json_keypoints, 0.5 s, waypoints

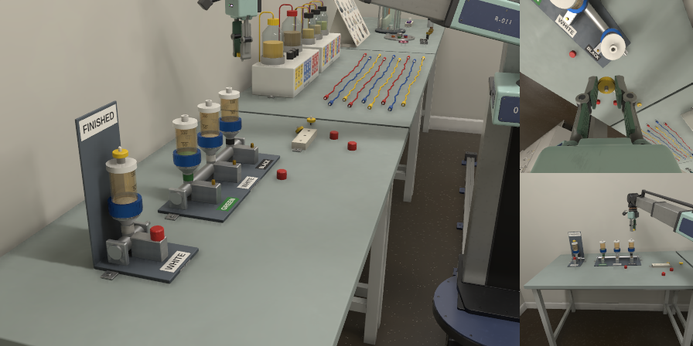R 373 -731 289, 0 0 -100, -66 -75 0, 25. Base. Camera 1717 -230 560, -88 -30 -38, -32 95 0
{"arm": {"points": [373.7, -731.1, 409.5, 388.4, -713.9, 289.5, 358.3, -747.8, 289.5]}, "base": [0.0, 0.0, 0.000]}

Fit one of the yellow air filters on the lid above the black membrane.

{"arm": {"points": [386.8, -762.7, 354.1, 402.7, -749.8, 234.1, 371.0, -776.2, 234.1]}, "base": [0.1, 0.0, 0.000]}
